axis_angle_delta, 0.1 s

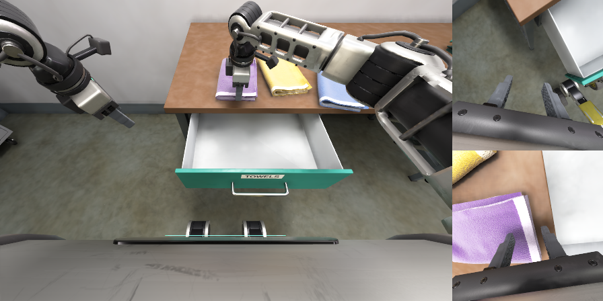R 572 -45 839, 20 0 -98, -98 4 -20, 49. L 396 273 892, 25 -7 -97, -68 -72 -13, 53. Base. Head 0 58. Camera 109 0 1179, 53 0 -85, 0 -100 0

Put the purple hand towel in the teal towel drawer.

right position: 0.0 0.0 -0.3
left position: 0.0 0.0 0.0
base: 0.0 0.0 0.0
head: -0.1 -0.1
